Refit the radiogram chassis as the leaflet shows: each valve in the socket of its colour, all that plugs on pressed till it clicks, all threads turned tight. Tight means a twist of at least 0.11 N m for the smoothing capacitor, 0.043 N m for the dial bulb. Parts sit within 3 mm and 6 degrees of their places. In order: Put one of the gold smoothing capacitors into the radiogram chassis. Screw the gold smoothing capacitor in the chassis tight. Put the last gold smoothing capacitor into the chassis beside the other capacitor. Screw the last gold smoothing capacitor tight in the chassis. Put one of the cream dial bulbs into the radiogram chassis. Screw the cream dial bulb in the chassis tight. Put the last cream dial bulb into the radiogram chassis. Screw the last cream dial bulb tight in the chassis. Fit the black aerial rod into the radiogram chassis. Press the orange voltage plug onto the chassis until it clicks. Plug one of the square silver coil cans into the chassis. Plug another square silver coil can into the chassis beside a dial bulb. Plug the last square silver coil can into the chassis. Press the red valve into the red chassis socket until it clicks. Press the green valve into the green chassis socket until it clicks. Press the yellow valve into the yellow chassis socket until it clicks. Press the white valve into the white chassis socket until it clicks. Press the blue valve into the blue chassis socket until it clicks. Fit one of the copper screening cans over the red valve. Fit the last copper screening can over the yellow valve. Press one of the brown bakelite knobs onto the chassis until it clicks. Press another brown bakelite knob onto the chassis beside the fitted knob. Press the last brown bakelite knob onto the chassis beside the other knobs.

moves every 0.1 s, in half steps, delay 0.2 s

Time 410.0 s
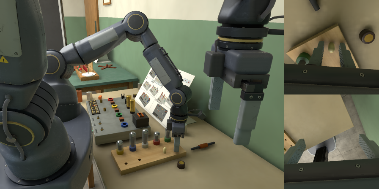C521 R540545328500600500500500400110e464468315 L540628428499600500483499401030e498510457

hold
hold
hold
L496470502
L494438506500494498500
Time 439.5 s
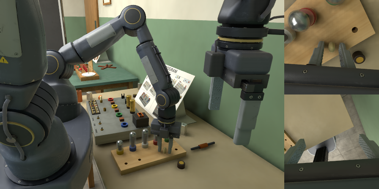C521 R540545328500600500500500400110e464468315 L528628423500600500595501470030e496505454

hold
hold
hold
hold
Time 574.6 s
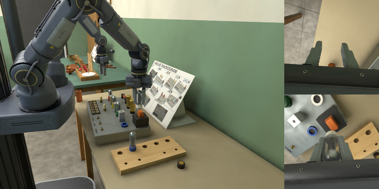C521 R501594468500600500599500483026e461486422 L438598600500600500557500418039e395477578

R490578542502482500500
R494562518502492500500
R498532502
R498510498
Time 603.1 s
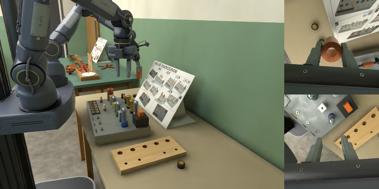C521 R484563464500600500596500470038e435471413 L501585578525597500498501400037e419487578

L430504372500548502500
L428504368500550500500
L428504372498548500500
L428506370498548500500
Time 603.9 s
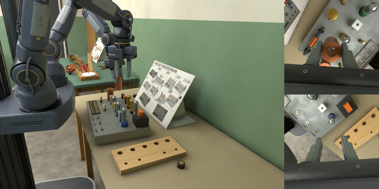C521 R484563464500600500596500470038e435471413 L471588524519597484434501425037e414477568

L494568494e558528474
L496536500e532518488
Le512508496
hold
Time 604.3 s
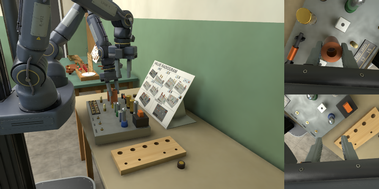C521 R485563464500600500596500470038e435470414 L467605516517597482427500432037e429483561

hold
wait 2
L498500500
L498500502
hold
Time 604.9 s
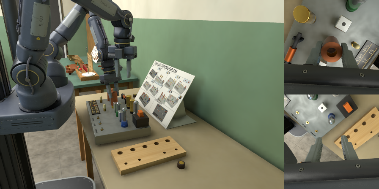C521 R485563464500600500596500470038e435470413 L467606517517597482427500432037e430484561

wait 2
L500500500
L500502500
L498504500
L498506500
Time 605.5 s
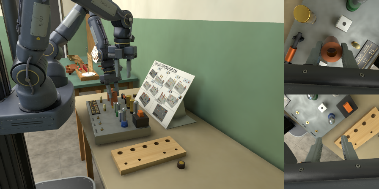C521 R485563464500600500596500470038e435470413 L467606517517597482427500432037e430484561

L498506498
L500504498
hold
L500500502500500500500
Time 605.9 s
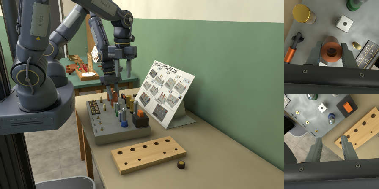C521 R485563464500600500596500470038e435470413 L467608517517597482427500432037e431484560

L498500504
hold
L496502500
L496502496
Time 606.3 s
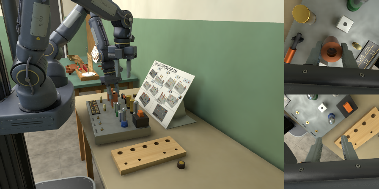C521 R485563464500600500596500470038e435470413 L467608517517597482427500432037e432485560

hold
L500500498
L500500498
L500504500
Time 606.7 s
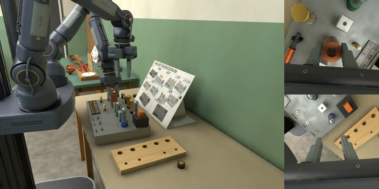C521 R485563464500600500596500470038e435471413 L467608517517597482427500432037e432485559

L498508500
L498510500
L498510500
L498510500
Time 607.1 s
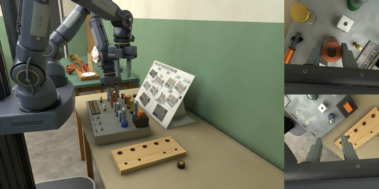C521 R484563464500600500596500470038e435470413 L467609517517597482427500432037e433485559

L498506500
L498498500
hold
hold
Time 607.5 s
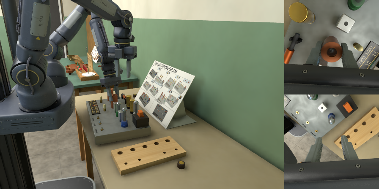C521 R484563464500600500596500470038e435470413 L467611517517597482427500432037e434485557

hold
hold
hold
L498500500500500500513
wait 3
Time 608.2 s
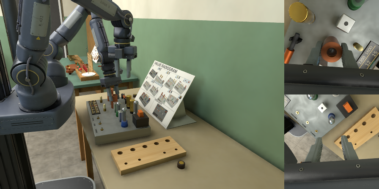C521 R485563464500600500596500470038e435470413 L467611517517597482427500432037e434486558

hold
hold
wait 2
R494510474500520500500 L498470500
R492522442500544500500 L500442508
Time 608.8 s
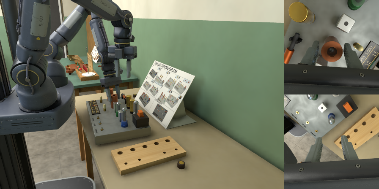C521 R485563464500600500596500470038e435470413 L467611517517597482427500432050e434486558

R486532410500568500500 L502430540502504502500
R484540392500582500500 L504442578504506504500
R486546382500590500500 L512464610506508506500
R486548380500592500500 L516486626508510506500
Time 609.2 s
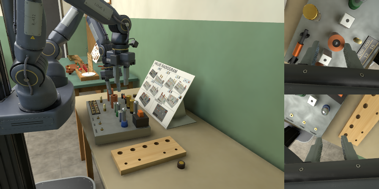C521 R483568451500600500579500438038e430469410 L468600522516597483426500433050e425483566

R484546378500592500500 L524496632508510508500
R484544384498588500500 L532498632508510506500
R488534410498570500500 L544498628508512506500
R490522438498546500500 L552498622510512506500
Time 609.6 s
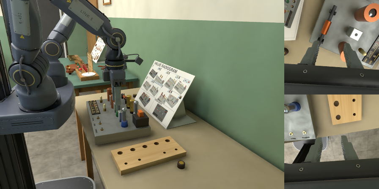C521 R480577429500600501532501405038e424469406 L471597545511598486422500437050e414485579

R494510468500524500500 L566496616510510506500
R496502488 L574496610510510506500
L582498602510510504500
R500500500 L588502594510510504500
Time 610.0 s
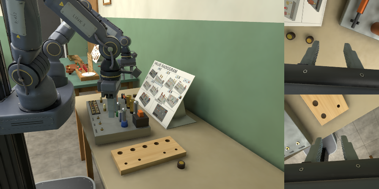C521 R478582414500600501493501400038e423469405 L485596574505600492417499445050e416493587

L592522586510510504500e574584504
L582548570508508504500e572596500
R498498500 L558582548506506502500
L532602524506504500500
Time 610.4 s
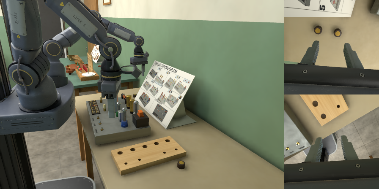C521 R479583414500600500494500400038e423469405 L503599593501600497413499451050e429506589

L516594512
L512568506
L506532502
L500510498
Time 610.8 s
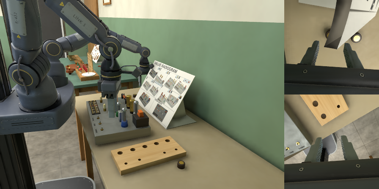C521 R479583414500600500494500400038e423469405 L510618599499600500412499453050e439525589

L498500498
hold
L498504498
L498528496
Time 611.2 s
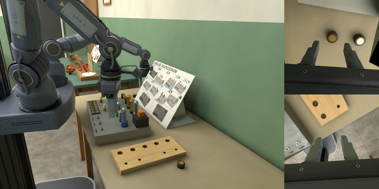C521 R479583414500600500494500400038e423469405 L510621599500600500412500453050e441527588

L498554496
L498564498
L498556498
L498532500
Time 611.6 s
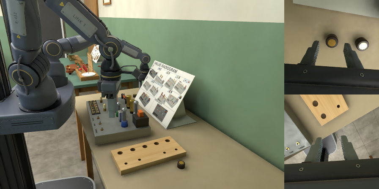C521 R479583414500600500494500400038e423469405 L510628599499600500412500453050e442531588

hold
hold
L498498500500500498470
hold
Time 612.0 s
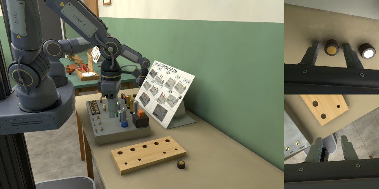C521 R479583414500600500494500400038e423469405 L510634599500600500412500453050e443536588

hold
hold
hold
hold
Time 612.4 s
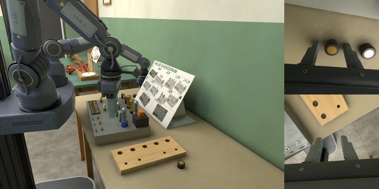C521 R479583414500600500494500400038e423469405 L510634599500600500412500453050e443536588

hold
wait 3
R498530500 L498466498
R498562500 L496432496
R498572498 L494396492
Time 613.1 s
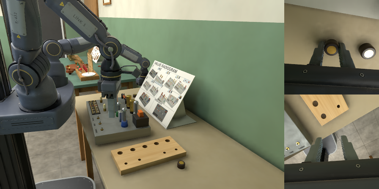C521 R479583414500600500494500400038e423469405 L510634599500600500412500453028e443536588

R498562498 L490374488e472422502
R498538500 L486358488
R496512500498500498500 L480364482
L458390456500498502500
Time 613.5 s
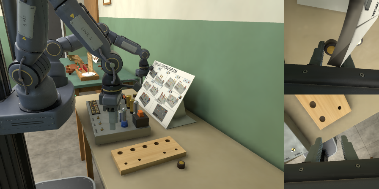C521 R479596414499600500494500400038e434473405 L509615598501600500412501453028e439522589

L432432428
L412468408500496500500
L406494398498496500500
L408510394498496502500
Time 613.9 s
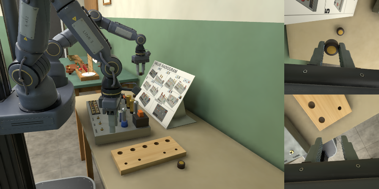C521 R479598414500600500494500400038e436474405 L501593589500600501412501452028e429503587

L412512388498496502500e470456478
L416510386498496500500e480464476
L418510380498496500500
L428510380
